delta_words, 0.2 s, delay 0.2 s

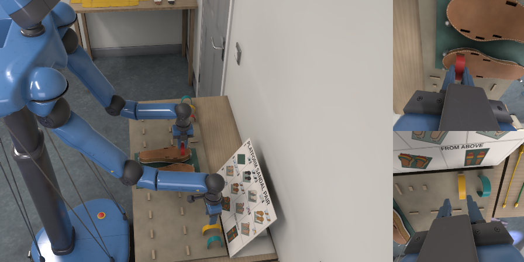R 111 1409 922, -1 100 0, 26 0 -97, 40. L -16 1424 1334, -1 100 0, -99 -1 -15, 19. Base. Camera 1526, 3 70 71, 100 -4 0

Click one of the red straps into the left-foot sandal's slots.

R right 9 down 20 near 10 cw 6 tipright 1 L right 0 close 19 B500500500
